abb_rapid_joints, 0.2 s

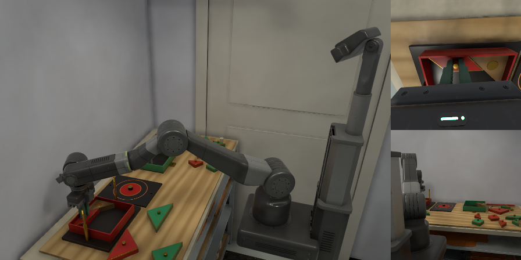R joints -27 70 31 0 79 24, 741 277 61, 0 0 -100, 6 -100 0, 11. Torso joints 447. Base. Camera 19 1073 896, 29 -85 -43, -95 -32 0
MoveAbsJ [-27.2,69.6,31.4,0.0,78.7,23.5], vmax, fine, tool0;
g_MoveTo 11.4;
Set_torso [446.9];
Set_base [0.0,0.0,0.0];

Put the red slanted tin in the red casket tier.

g_MoveTo 26.4;
Set_base [-0.2,0.2,0.0];
